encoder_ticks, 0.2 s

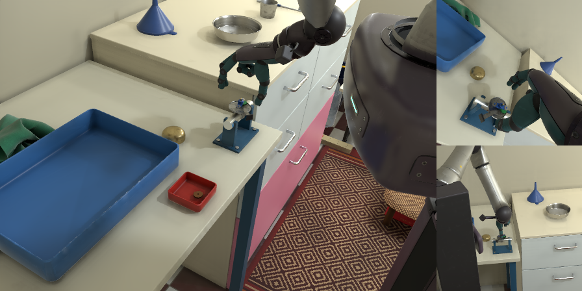R joints 42 73 -28 115 -45 -67 22, 307 -336 908, 15 -5 -99, 93 -33 16, 74, tips 15 2 124, 23 91 125, 7 91 126, -10 41 66, -21 39 59. Torso joints 885. Camera 247 475 1373, 10 -79 -61, -98 -18 7
2531,2873,1724,3352,1534,1282,2293,74,15,2,124,23,91,125,7,91,126,-10,41,66,-21,39,59,885

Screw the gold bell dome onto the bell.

2465,2818,1737,3354,1539,1376,2345,74,15,1,124,23,92,125,7,91,126,-10,41,66,-21,39,59,885
